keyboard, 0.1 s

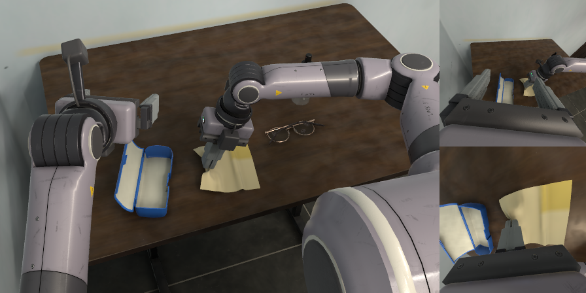R -1 758 664, -31 95 -5, 94 31 15, 2. L -134 485 534, 9 50 86, 100 -1 -9, 92. Camera 790, 2 73 68, 100 -3 0

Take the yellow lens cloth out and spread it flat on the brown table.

R> a2 f4 w1 l3 z2
